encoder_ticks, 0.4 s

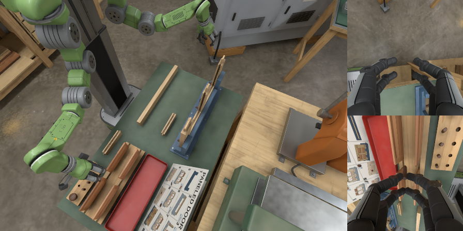R joints 60 -4 69 53 144 146 -108, 391 -551 171, 35 12 -93, -94 3 -35, 4, tips 18 -10 147, 18 10 146, -18 5 145, -18 -6 145. L joints 21 -23 78 65 126 127 -71, 496 390 170, 25 25 -94, 97 -7 25, 34, tips 19 25 146, 18 -25 146, -18 -26 147, -18 25 147. Torso joints 672. Base. Camera 712 -497 972, -19 38 -91, 88 47 1
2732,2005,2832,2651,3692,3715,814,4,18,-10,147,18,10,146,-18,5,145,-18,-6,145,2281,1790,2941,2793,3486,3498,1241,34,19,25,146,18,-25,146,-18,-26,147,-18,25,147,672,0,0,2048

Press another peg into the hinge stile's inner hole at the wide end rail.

2610,1860,2832,2873,3748,3586,860,0,18,0,142,18,-6,139,-18,-7,139,-18,7,139,2282,1790,2941,2793,3486,3498,1240,34,19,25,146,18,-25,146,-18,-25,146,-18,25,147,672,0,0,2048
